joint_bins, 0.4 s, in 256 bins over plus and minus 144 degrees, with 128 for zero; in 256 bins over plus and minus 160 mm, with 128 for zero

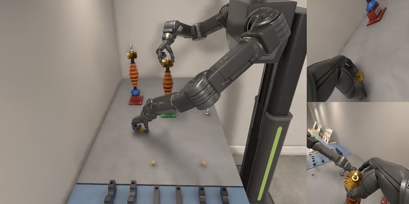R joints 40 53 -44 127 76 -59 40, 416 -73 300, -29 50 -82, 87 50 0, 34, tips 13 7 105, 13 69 105, 6 38 52, -9 36 47, -18 35 42. L joints 55 29 -98 72 35 -27 45, 550 95 -2, 1 0 -100, -86 51 0, 17, tips 14 -18 90, 14 -58 91, 6 -37 62, -9 -34 56, -18 -33 50. Torso joints 839. Base. Camera 412 975 663, 7 -87 -49, -100 -5 -4

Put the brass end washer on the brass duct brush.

128 128 128 128 128 128 128 60 128 128 128 128 128 128 128 128 128 128 128 128 128 128 128 128 128 128 128 128 128 128 31 128 126 128 128 132 128 128 128 128 128 128 128 128 128 128 128 128 128 128
